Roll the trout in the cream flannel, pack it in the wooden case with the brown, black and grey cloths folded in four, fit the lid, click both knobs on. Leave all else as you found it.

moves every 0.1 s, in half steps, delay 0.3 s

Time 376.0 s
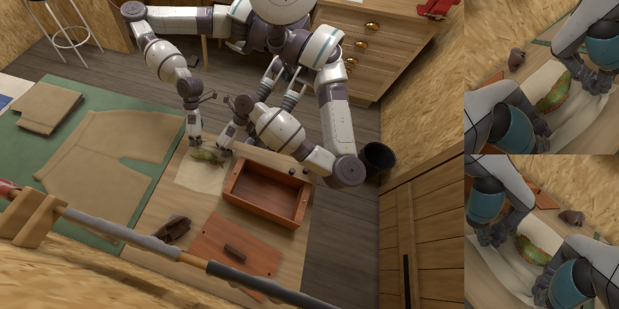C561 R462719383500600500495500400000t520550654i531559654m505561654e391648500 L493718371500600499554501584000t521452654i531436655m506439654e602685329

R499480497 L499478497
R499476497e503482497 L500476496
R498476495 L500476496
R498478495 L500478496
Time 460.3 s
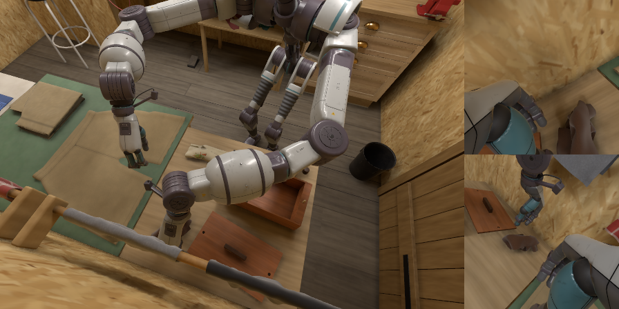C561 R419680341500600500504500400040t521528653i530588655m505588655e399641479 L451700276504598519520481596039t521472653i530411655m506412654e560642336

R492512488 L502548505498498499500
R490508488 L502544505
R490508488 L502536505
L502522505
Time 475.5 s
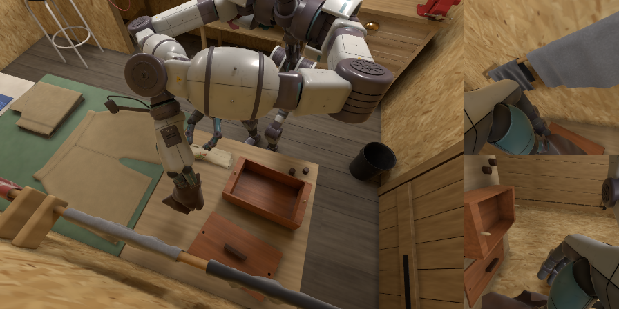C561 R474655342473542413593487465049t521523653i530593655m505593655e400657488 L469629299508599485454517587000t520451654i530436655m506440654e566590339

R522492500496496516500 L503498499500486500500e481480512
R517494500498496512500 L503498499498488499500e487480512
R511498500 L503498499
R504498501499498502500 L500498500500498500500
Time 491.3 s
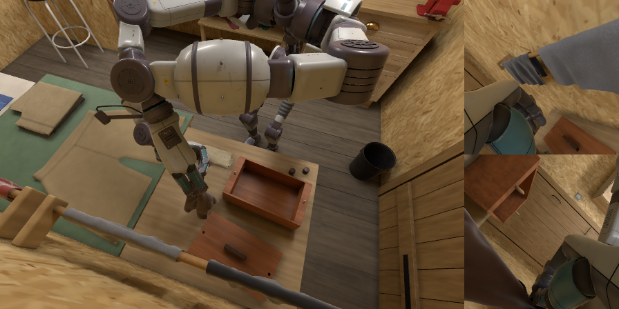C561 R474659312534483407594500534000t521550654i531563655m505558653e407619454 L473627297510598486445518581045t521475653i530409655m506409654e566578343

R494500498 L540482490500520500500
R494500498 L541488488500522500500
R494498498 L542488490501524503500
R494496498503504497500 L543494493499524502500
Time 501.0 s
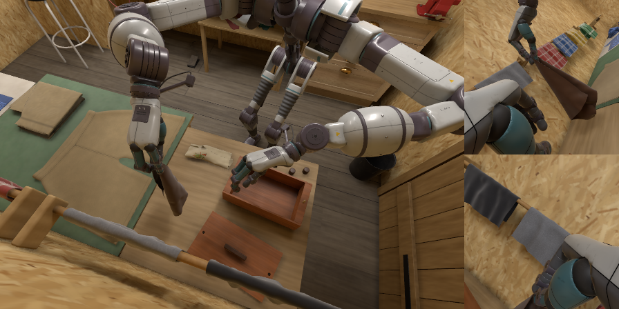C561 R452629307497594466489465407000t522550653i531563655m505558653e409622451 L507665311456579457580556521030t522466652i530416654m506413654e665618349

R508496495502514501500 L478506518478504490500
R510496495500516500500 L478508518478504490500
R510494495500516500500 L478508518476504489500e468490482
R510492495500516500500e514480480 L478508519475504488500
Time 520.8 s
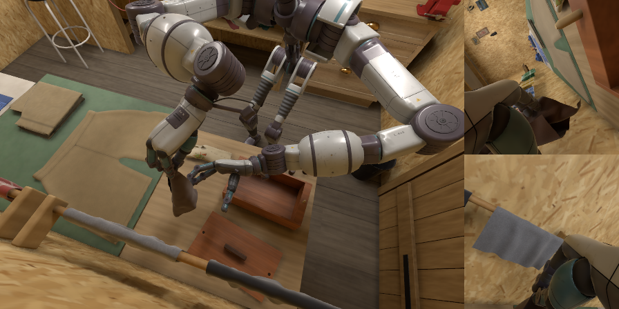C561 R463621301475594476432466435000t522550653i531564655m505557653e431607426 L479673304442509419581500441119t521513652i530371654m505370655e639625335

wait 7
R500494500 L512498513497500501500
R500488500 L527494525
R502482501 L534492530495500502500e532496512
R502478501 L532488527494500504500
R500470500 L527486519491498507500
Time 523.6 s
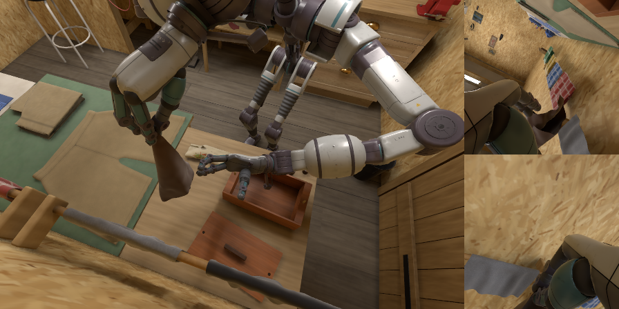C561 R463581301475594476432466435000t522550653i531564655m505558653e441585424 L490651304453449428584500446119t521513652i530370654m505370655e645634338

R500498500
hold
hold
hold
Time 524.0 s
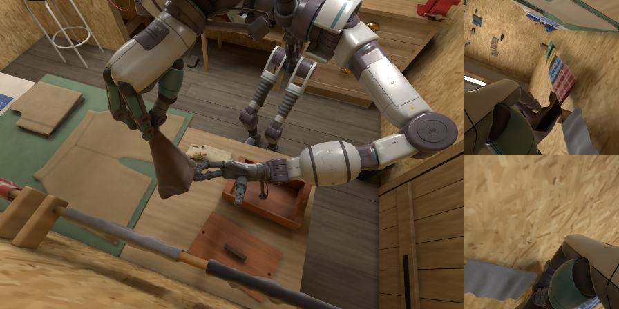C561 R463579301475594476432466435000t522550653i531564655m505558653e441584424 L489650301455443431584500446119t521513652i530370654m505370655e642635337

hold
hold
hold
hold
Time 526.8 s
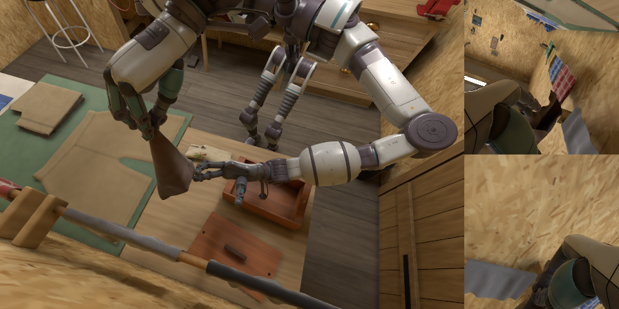C561 R463579301475594476432466435000t522550653i531564655m505558653e441584424 L489650301455443431584500446119t521513652i530370654m505370655e642635337

hold
hold
hold
hold
hold
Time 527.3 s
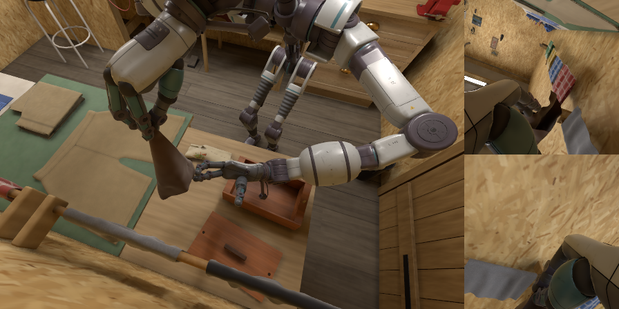C561 R463579301475594476432466435000t522550653i531564655m505558653e441584424 L489650301455443431584500446119t521513652i530370654m505370655e642635337

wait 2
L498500493497500503500
L495500485497502503500
L494500483497504503500
L494498481494506504500
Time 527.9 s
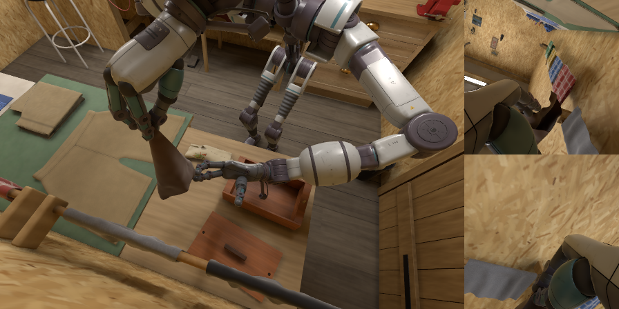C561 R463578301475594476432466435000t522550653i531564655m505558653e441584424 L489649300456442431584500446119t521513652i530370654m505370655e641636337

L495498479493506506500e481496493
L494496476493506506500
L491496478492506503500
L491496478492506503500
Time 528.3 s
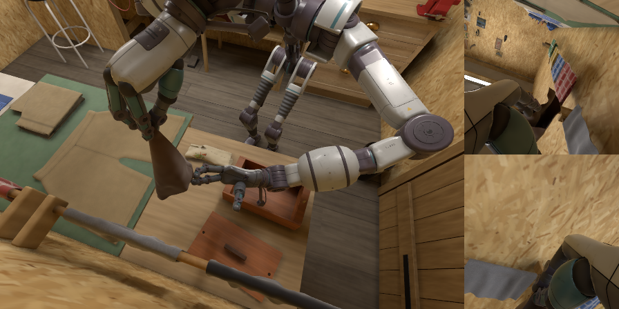C561 R463579301475594476432466435000t522550653i531564655m505558653e441584424 L487649296455438436582500442119t521513652i530370654m505370655e638635336

L490492477493504506500
L488490476496504505500
L482490478494504504500
L482488480494504504500
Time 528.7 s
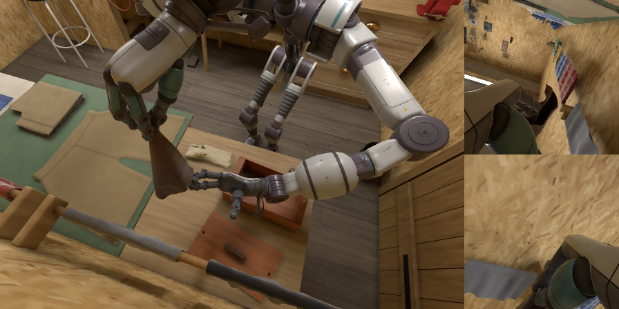C561 R463579301475594476432466435000t522550653i531564655m505558653e441584424 L485647291455433442579500439119t521513652i530370654m505370655e634635334

L483484487
L491480495499502502500
L497476501
L499474502e504482500
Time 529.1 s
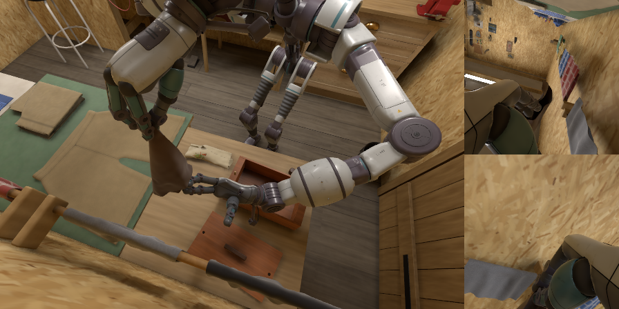C561 R463579301475594476432466435000t522550653i531564655m505558653e441584424 L482644287455430445577500436119t521513652i530370654m505370655e629635333

L499474502
L501478503
L502478501
L502482501
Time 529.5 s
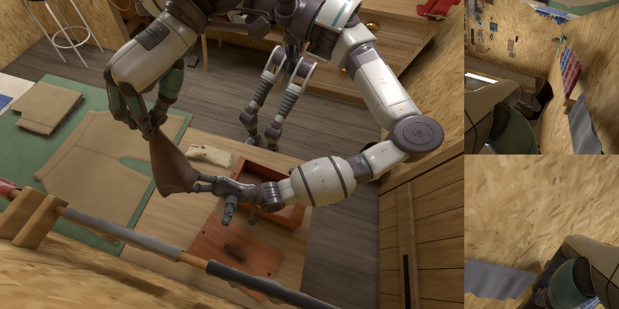C561 R463579301475594476432466435000t522550653i531564655m505558653e441584424 L481639288455430445577500436119t521513652i530370654m505370655e629633333

L503484503
L503486503
hold
L499496502
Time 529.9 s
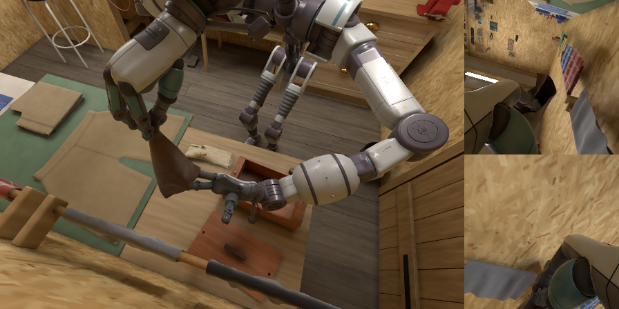C561 R463579301475594476432466435000t522550653i531564655m505558653e441584424 L482635288455430445577500436119t521513652i530370654m505370655e631631333

hold
hold
hold
L500500500
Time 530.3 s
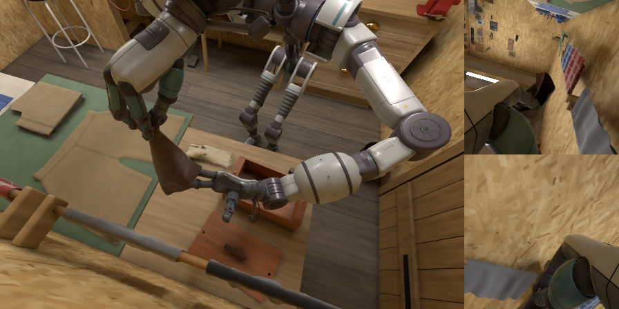C561 R463579301475594476432466435000t522550653i531564655m505558653e441584424 L482634289455430445577500436119t521513652i530370654m505370655e631631333

hold
hold
hold
hold
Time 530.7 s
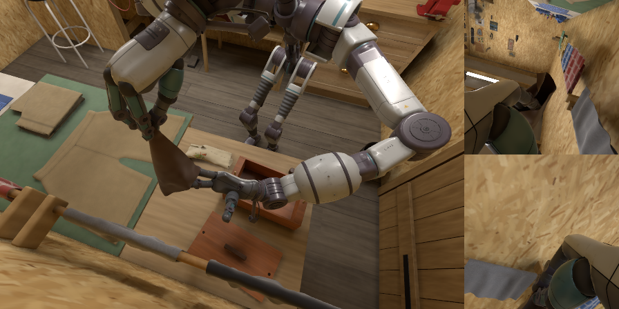C561 R463579301475594476432466435000t522550653i531564655m505558653e441584424 L482634289455430445577500436119t521513652i530370654m505370655e631631333

hold
hold
hold
hold
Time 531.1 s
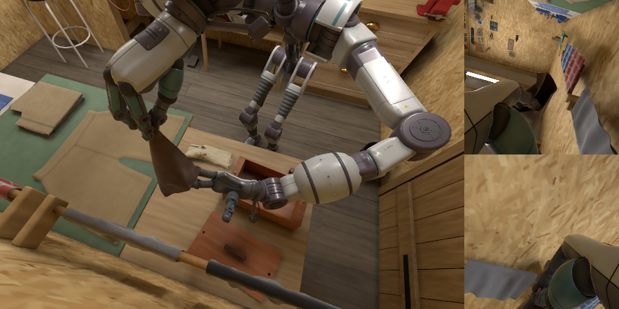C561 R463579301475594476432466435000t522550653i531564655m505558653e441584424 L482634289455430445577500436119t521513652i530370654m505370655e631631333

hold
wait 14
L499500504t500494501i500505501m500502499
L497500507t500490501i500508501m500505499
L497500507t500488501i500510501m500508500
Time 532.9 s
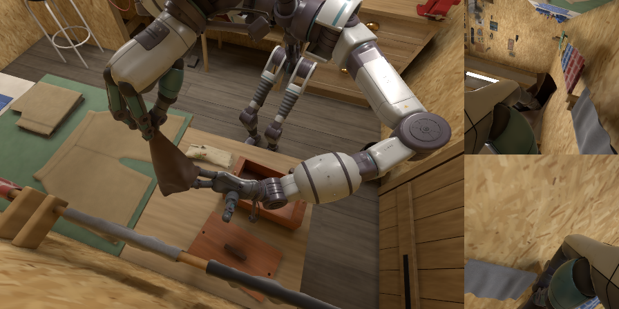C561 R463579301475594476432466435000t522550653i531564655m505558653e441584424 L482634289455430445577500436119t521513652i530371654m505370655e631631333

L497498507t500489500i500510500m500509500
L496498509t500490500i500510500m500510500
L496500509t500490500i500510500m500511500
L497500507t500489500i500510500m500511500
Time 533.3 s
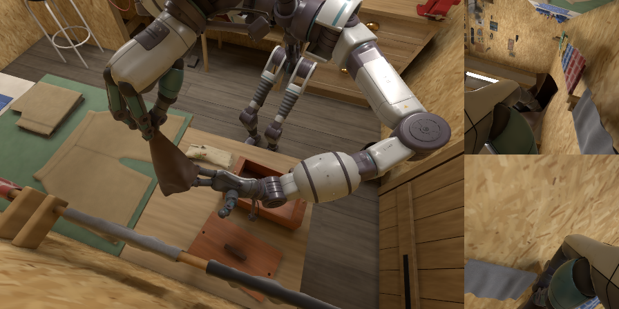C561 R463579301475594476432466435000t522550653i531564655m505558653e441584424 L481634290455430445577500436099t522500653i530383655m506379654e631631333

L497500507t500489500i500510500m500511500
L497500507t500489500i500510500m500511500
L497500507t500491500i500511500m500511500
L495498507t500498500i500505500m500511500
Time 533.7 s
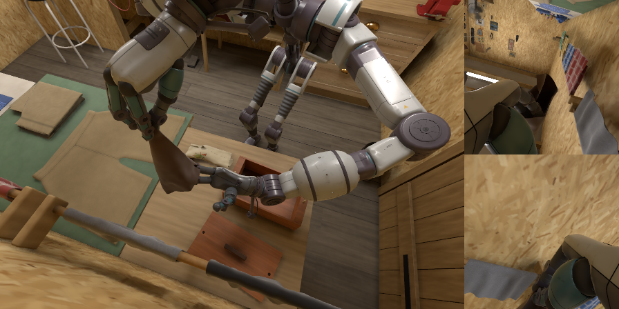C561 R463579301475594476432466435000t522550653i531564655m505558653e441584424 L481634292455430445577500436069t522485653i530398655m506394654e631631333

L495498509t500499500i500504500m500505500
L496500509t500498500m500503500
L497500507t500498500i500503500
L497500507t501488498i500510498m500505499
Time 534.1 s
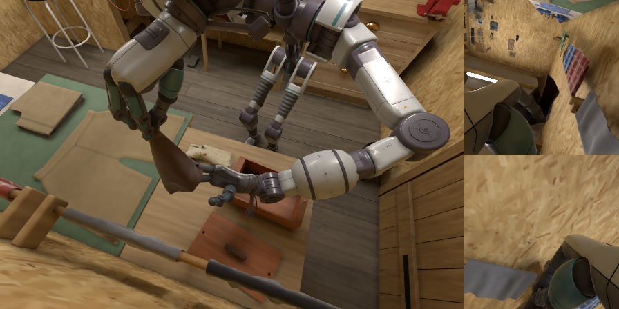C561 R463579301475594476432466435000t522550653i531564655m505558653e441584424 L480633294455430445577500436054t522480653i530406655m506405654e631632333

L497500507t500499500i500500499m500501500
L497500507i500497500
L496498509
L496498509e496494499
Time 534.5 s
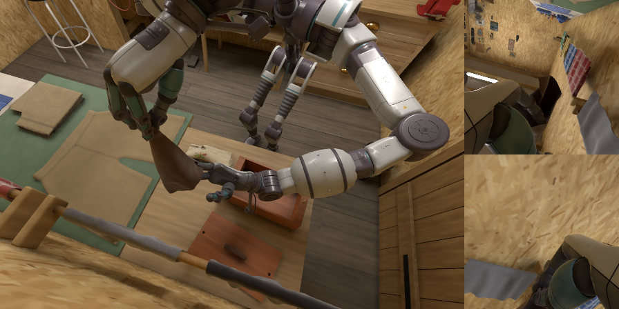C561 R463579301475594476432466435000t522550653i531564655m505558653e441584424 L479633296455430445577500436044t522474653i530410654m506408654e631632333

L497500507
L497500507
L497498507
L495496507
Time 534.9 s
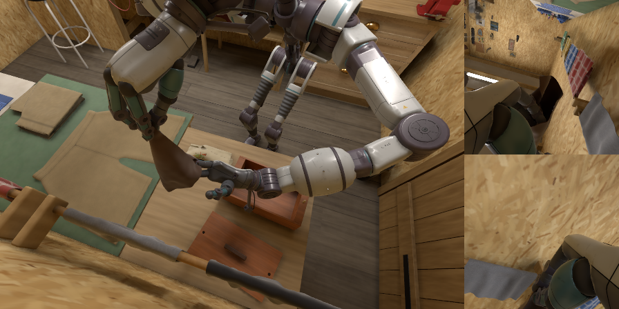C561 R463579301475594476432466435000t522550653i531564655m505558653e441584424 L478633297455430445577500436049t521477653i530407654m506407654e630631333

L495498507
L496500509
L497500507
L499498504
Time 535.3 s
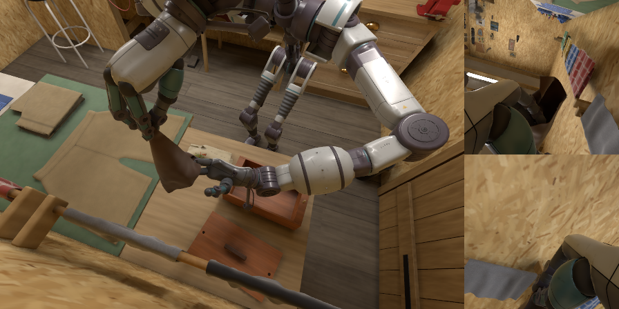C561 R463579301475594476432466435000t522550653i531564655m505558653e441584424 L477633299455430445577500436050t521477653i530407654m506407654e630631333

hold
hold
hold
hold
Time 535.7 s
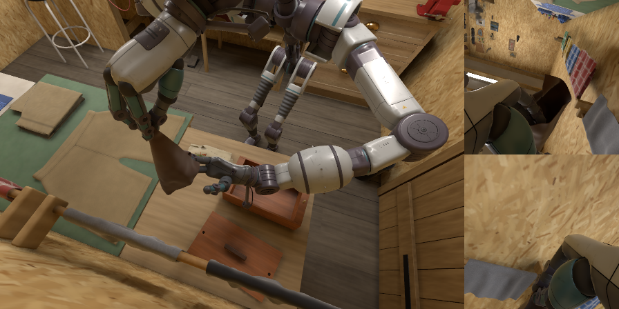C561 R463579301475594476432466435000t522550653i531564655m505558653e441584424 L477632300455430445577500436050t521477653i530407654m506407654e630631333

hold
hold
hold
hold
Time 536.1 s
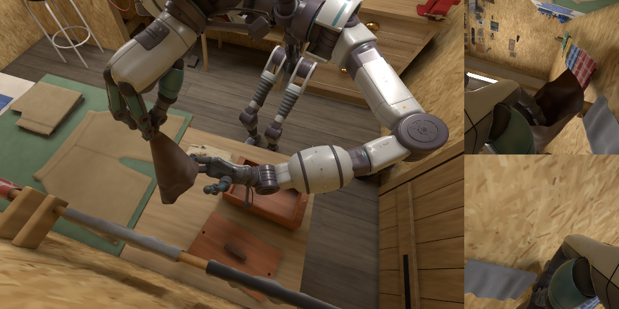C561 R463579301475594476432466435000t522550653i531564655m505558653e441584424 L477633300455430445577500436050t521477653i530407654m506407654e630631333

hold
hold
hold
hold
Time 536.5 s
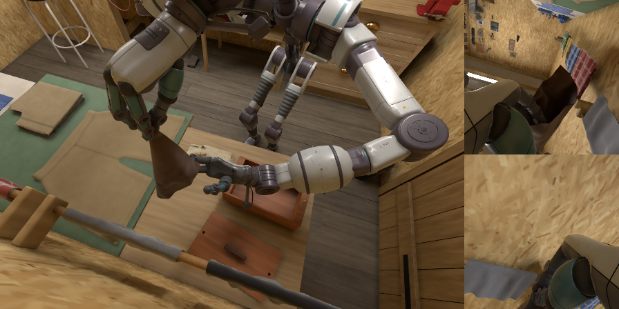C561 R463579301475594476432466435000t522550653i531564655m505558653e441584424 L477632300455430445577500436050t521477653i530407654m506407654e630631333

hold
hold
hold
hold
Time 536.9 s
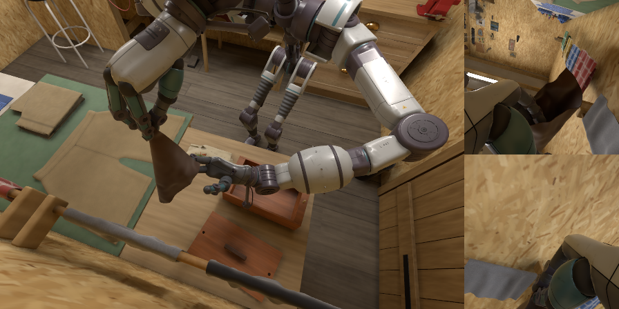C561 R463579301475594476432466435000t522550653i531564655m505558653e441584424 L477632300455430445577500436050t521477653i530407654m506407654e630631333

hold
hold
hold
hold
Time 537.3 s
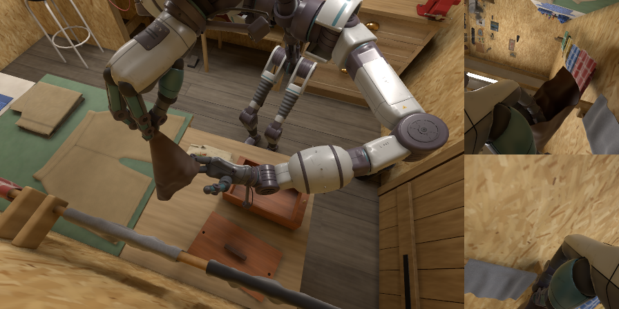C561 R463579301475594476432466435000t522550653i531564655m505558653e441584424 L477632300455430445577500436050t521477653i530407654m506407654e630631333

hold
hold
hold
hold
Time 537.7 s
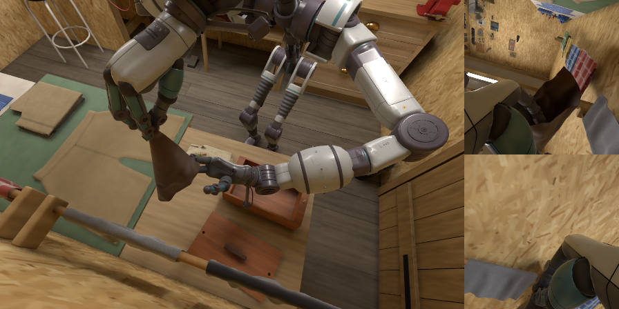C561 R463579301475594476432466435000t522550653i531564655m505558653e441584424 L477633300455430445577500436050t521477653i530407654m506407654e630631333

hold
hold
hold
hold
hold
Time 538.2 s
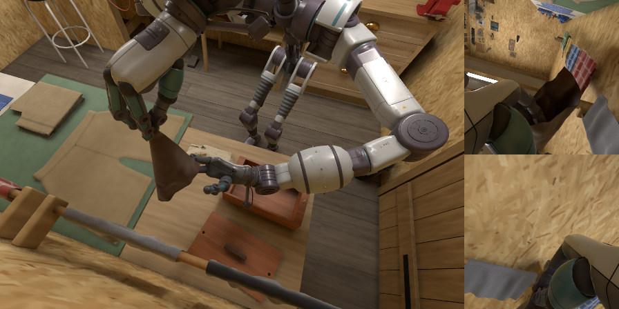C561 R463579301475594476432466435000t522550653i531564655m505558653e441584424 L477633300455430445577500436050t521477653i530407654m506407654e630631333

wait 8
L499500502t500498500i500502500m500502500
L499500504t500495500i500505500m500505500
L497500503t500495500
L497500503t500495500i500504500m500505500
L497500503t500496500i500504500m500505500
L499500504t500496500i500504500
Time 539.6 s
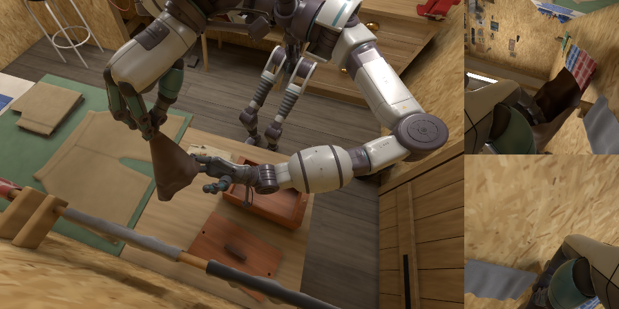C561 R463579301475594476432466435000t522550653i531564655m505558653e441584424 L477632300455430445577500436042t522473653i530411654m506411654e630632333

L499500504t500496500i500504500m500505500
L499500504t500496500i500504500m500505500
L497500503t500496500i500504500m500505500
L497500503t500496500i500504500m500505500
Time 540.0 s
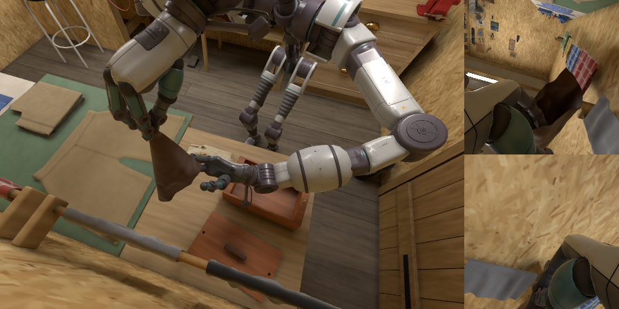C561 R463579301475594476432466435000t522550653i531564655m505558653e441584424 L476632301455430445577500436030t522468653i530416654m506418654e630632333

L497500503t499496500i500504500m500505500
L499500504t499495500i500505500m500505500
L499500504t500495500i500505500m500505500
L497500503t500495500i500505500m500505500
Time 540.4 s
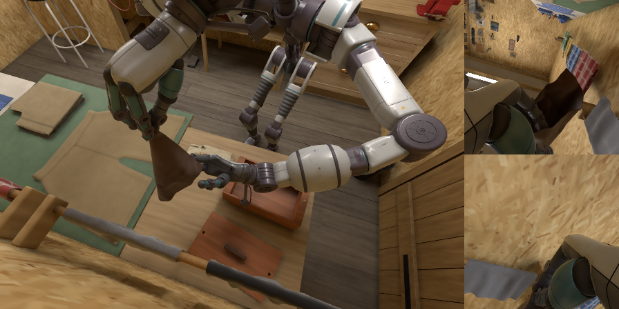C561 R463579301475594476432466435000t522550653i531564655m505558653e441584424 L476632302455430445577500436021t522464653i530421654m506423654e629632333

L497500503t500495500i500505500m500505500
Lt500495500i500505500m500505500
L499500504t500495500i500505500m500505500
L497500503t500495500i500505500m500505500
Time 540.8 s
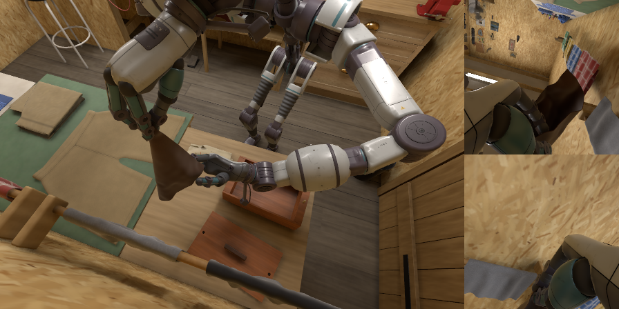C561 R463579301475594476432466435000t522550653i531564655m505558653e441584424 L475633303455430445577500436007t521457653i530428655m506430654e629632332

Lt500495500i500505500m500505500
Lt500495500i500506500m500505500
Lt500494500i500506500
Lt500492499i500507498
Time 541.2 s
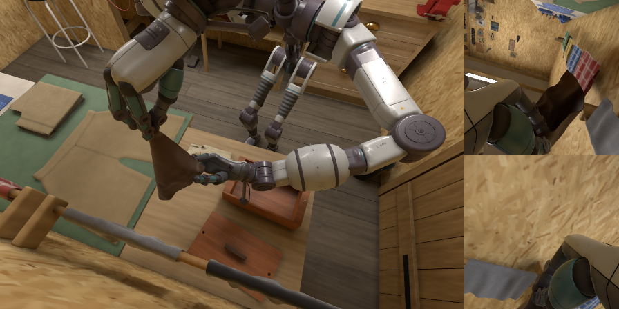C561 R463579301475594476432466435000t522550653i531564655m505558653e441584424 L475633303455430445577500436000t522453654i530433655m506436655e628632332

Lt501482494i499512495m501506497
Lt503469488i499520492m501510495
Lt504458481i498526488m501513493
Lt504459481i497525488
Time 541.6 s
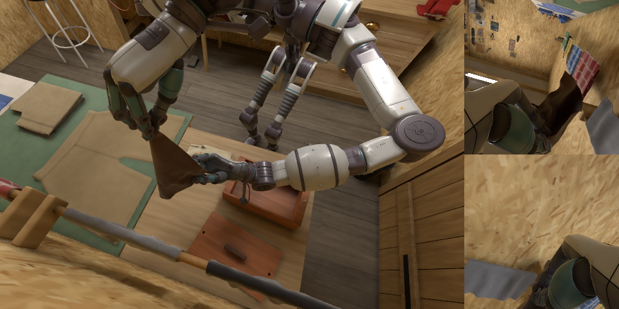C561 R463579301475594476432466435000t522550653i531564655m505558653e441584424 L475633303455430445577500436000t522453655i530437655m506439655e628632332

Lm502510494
hold
hold
hold
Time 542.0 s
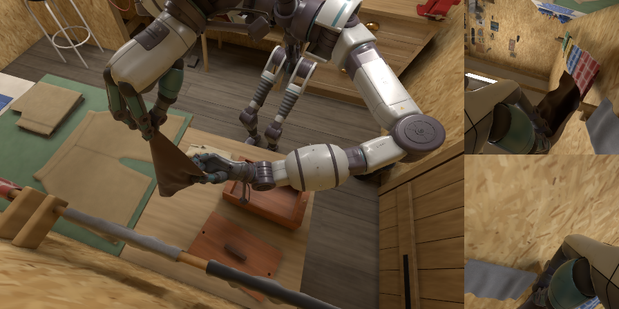C561 R463579301475594476432466435000t522550653i531564655m505558653e441584424 L475633303455430445577500436000t520450654i531436655m504442653e628632332

hold
hold
hold
hold
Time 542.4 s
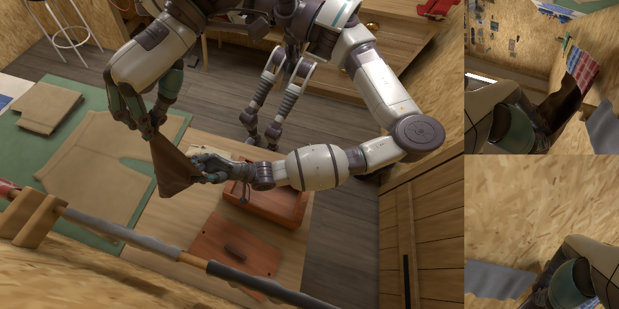C561 R463579301475594476432466435000t522550653i531564655m505558653e441584424 L475632303455430445577500436000t521450654i531436655m507439654e628632332

hold
hold
hold
hold
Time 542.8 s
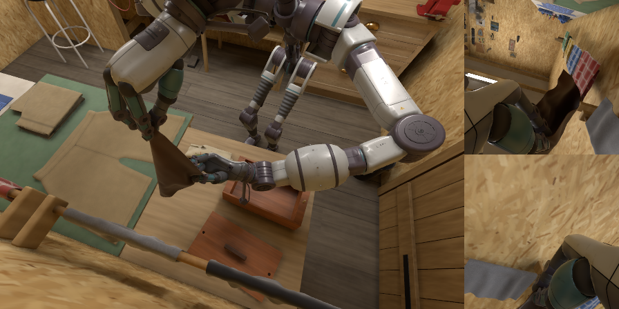C561 R463579301475594476432466435000t522550653i531564655m505558653e441584424 L475633303455430445577500436000t520449654i531436655m507438655e628632332

L500502500
hold
hold
hold
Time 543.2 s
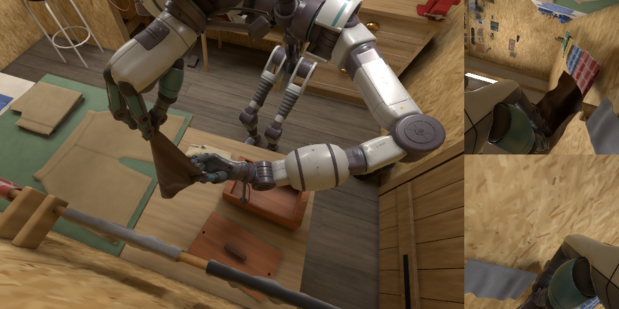C561 R463579301475594476432466435000t522550653i531564655m505558653e441584424 L475633303455430445577500436000t519449654i531437655m507438655e628632332

hold
hold
hold
hold
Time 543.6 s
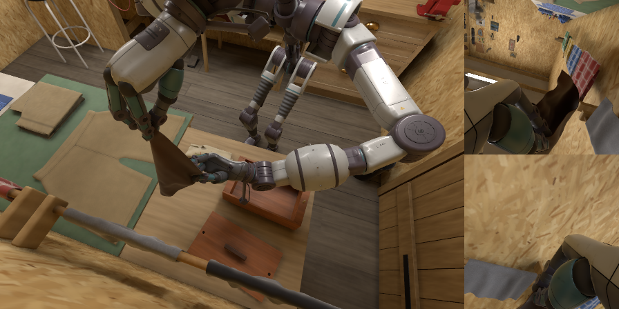C561 R463579301475594476432466435000t522550653i531564655m505558653e441584424 L475633303455430445577500436000t519449654i531437655m507438655e628632332

hold
hold
hold
hold
hold
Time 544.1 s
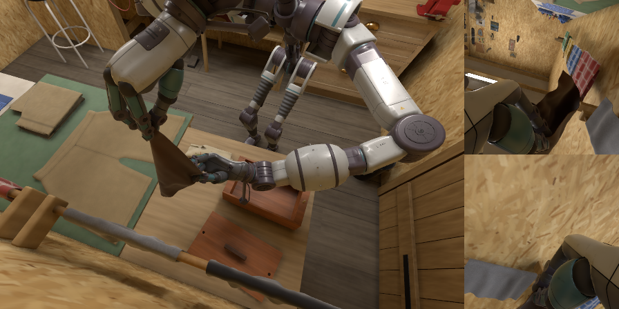C561 R463579301475594476432466435000t522550653i531564655m505558653e441584424 L475633303455430445577500436000t519449654i531437655m507438655e628632332

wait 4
R496502500500498500500 L502500501506498500500
R492506503501496498500 L504500501513496500500
R489510507501496498500 L504500501515496501500
R487510506 L501500503516496502500
R488510504502496501500 L504502501519496501500e504500501
R490510505503494499500 L504500501519494501500
